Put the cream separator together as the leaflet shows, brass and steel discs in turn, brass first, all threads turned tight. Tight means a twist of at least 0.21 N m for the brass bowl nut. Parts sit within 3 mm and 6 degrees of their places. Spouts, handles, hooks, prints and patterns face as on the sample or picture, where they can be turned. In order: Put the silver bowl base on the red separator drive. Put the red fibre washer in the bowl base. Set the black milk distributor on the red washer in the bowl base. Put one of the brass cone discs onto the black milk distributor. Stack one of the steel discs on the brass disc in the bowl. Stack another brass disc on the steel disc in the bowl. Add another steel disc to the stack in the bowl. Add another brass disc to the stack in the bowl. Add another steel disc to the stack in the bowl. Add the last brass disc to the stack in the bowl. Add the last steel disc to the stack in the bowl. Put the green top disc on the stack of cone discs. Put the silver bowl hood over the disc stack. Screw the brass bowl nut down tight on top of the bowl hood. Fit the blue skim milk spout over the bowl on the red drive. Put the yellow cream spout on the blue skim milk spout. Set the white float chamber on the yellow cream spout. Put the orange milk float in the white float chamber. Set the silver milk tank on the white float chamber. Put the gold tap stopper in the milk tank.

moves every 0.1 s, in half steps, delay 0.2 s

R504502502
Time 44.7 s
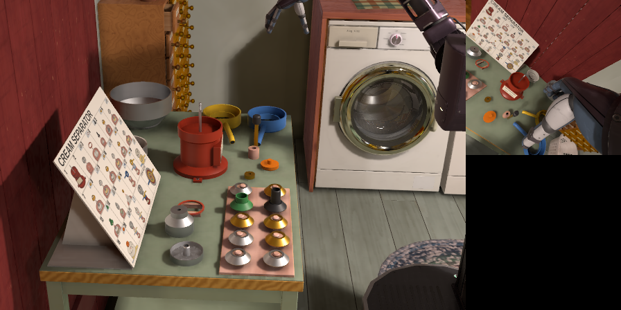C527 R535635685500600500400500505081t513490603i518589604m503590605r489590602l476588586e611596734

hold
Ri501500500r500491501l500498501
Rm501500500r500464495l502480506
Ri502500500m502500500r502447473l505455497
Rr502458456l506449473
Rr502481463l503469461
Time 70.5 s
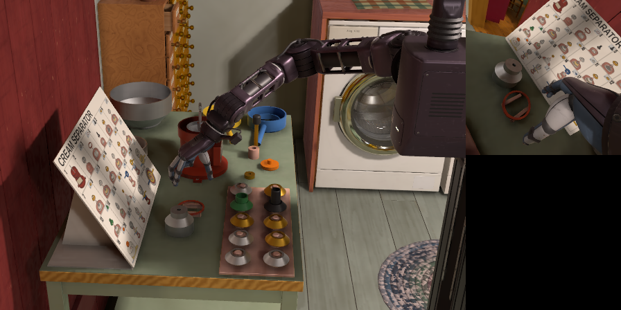C527 R474713615498600499405498468080t513493604i520585605m505585605r492534555l482533550e545649666

R501504490
hold
hold
hold
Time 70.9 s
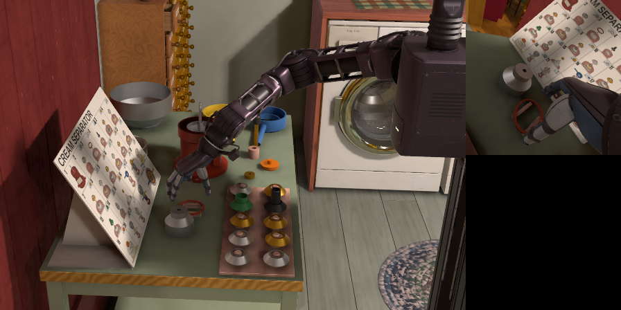C527 R474717608497600499405497470080t513493604i520585605m505585605r492534555l482532551e543654661

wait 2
R502516498
R502534498
R502542496
R500538498
R502524498
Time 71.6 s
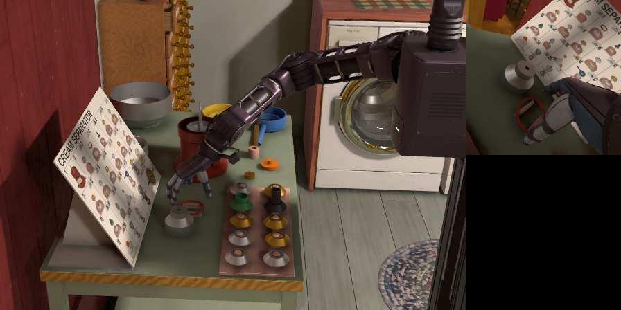C527 R474721608498600499405497470080t513493604i520585605m505585605r492534555l482532551e543656660

hold
hold
hold
Rt500506500i500495500m500494500
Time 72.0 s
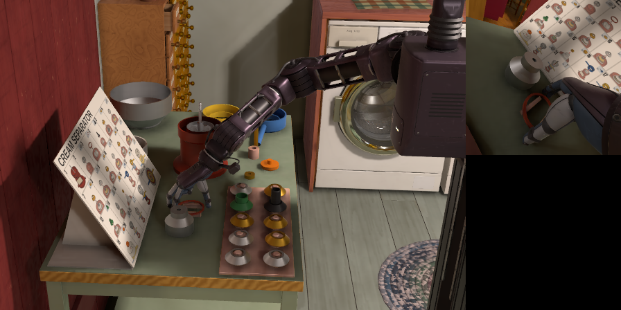C527 R474726608497600499405497470080t513493604i520585605m505585605r492534555l482532551e543659659

hold
Rt500505500i500496500m500494500
Rt500504500i500496500m501496500
Rt500504500i500499500l501500499
Rt500509501i500497500m500496500r500500498l501500498
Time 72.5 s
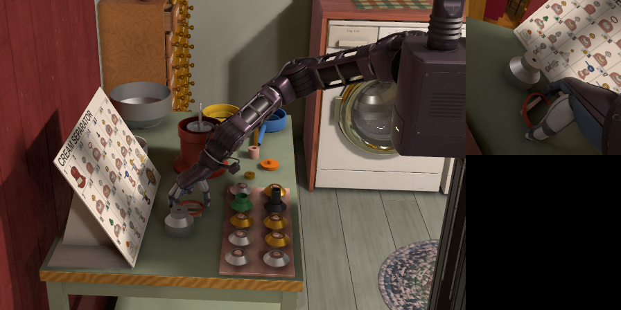C527 R474726608497600499405497470068t513499604i520580605m505579605r492534555l482532551e543659659

Rt500510501i500497501m500495500
Rt500510501i500495501m500494500r500500498l501500498
R502486500r500500498l501500498e497486506
R502462504t500509500r500500498
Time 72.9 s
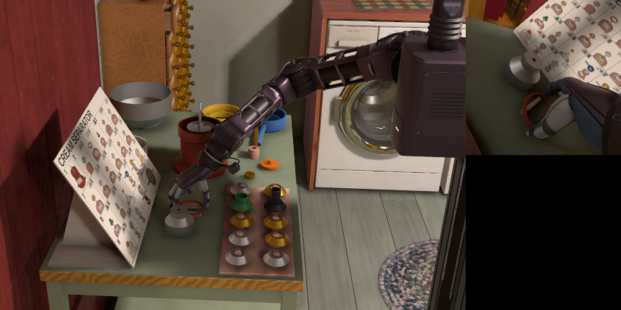C527 R474726608497600499405497470064t513501605i520579606m505578605r492534554l482533549e543659659

R502438520i499496500r500500498l500500498
R506420545
R508412565r500500498l500500498
R509414577
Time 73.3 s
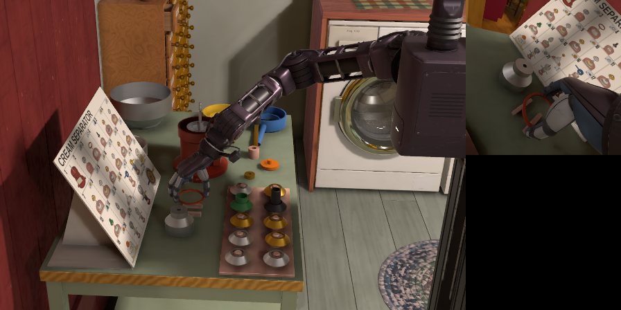C527 R474717611497600499405497470064t513501605i520578606m505578605r492534551l483533546e543654662

R509418581r500500498l500501498
R509420583e538446549
R509420585
R509422585r500501499l500501499
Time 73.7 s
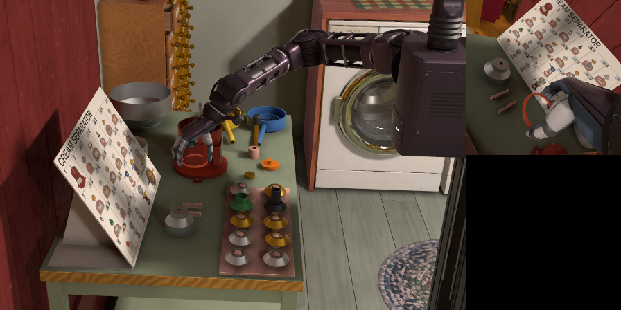C527 R476700628497600499405497470064t513501604i520578606m505578605r492534549l482533544e550643674

R507426587
R506428591
R506440595
R503454601i500496500r499501499l500501499
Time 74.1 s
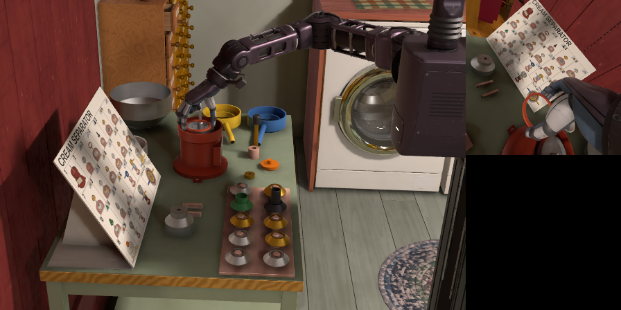C527 R477684646497600499405497470064t513501604i520578606m505578605r492535548l482534543e559634683

R500476592
R496500570
R496510544
hold
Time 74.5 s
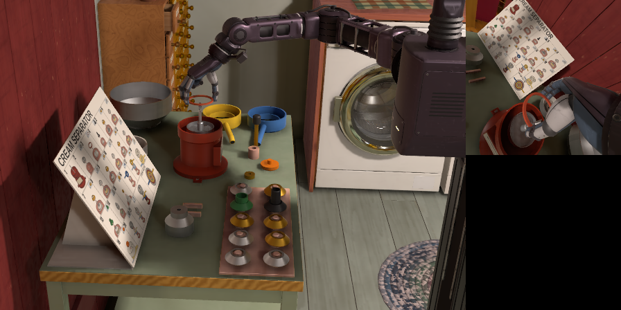C527 R478676666497600499405497470064t513501604i520578605m505578605r491535547l482535543e566631687

R502502502
hold
hold
hold
hold
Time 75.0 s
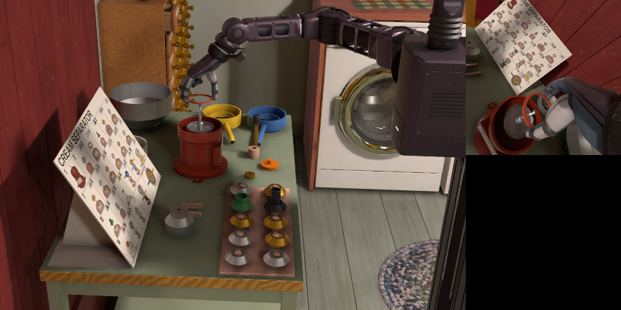C527 R477678670497600499405497470064t513501604i520578605m505578605r491535547l482535542e566632687

hold
R502516496502500500500
R502538496504500502500e498506500
R502562496
R500574498
R502568498
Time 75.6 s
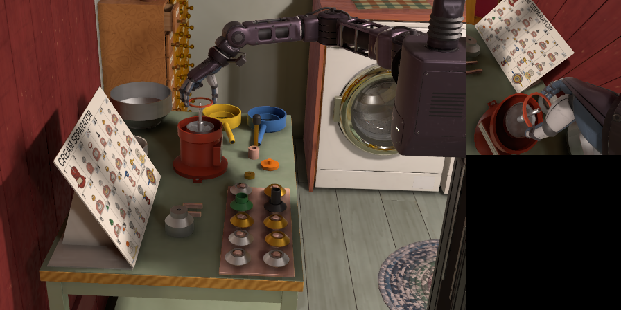C527 R477682670497600500405497470064t513501604i520578605m505578605r491535547l482535542e566633687

R502550498
R502524496
Rt501510501m499494500r500501500
hold
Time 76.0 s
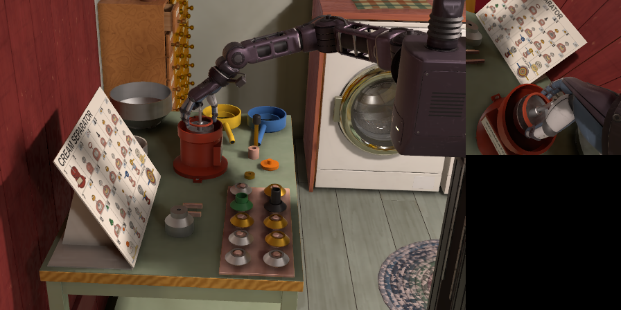C527 R477696670496600501405497470064t513501604i520578605m505578605r491535547l482535542e565638686

hold
hold
Rt500507500i500497500m500496500
R500494498t500502500i500499500m500499500
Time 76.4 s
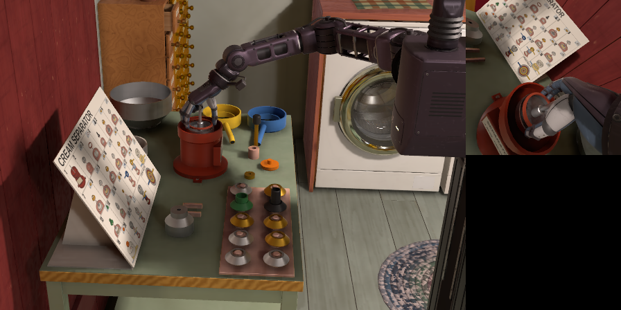C527 R477697670496600501405497470064t514501605i520578605m504577605r491536547l482535542e565638686

R502474498t500499500i500501500m500501500
R503454494500498500500t500497500i500503500m500503500
R513444467500490500500t500495500i500505500m500505500
R524448434500480498500t500495500i500505500m500506500r500498502l500499503
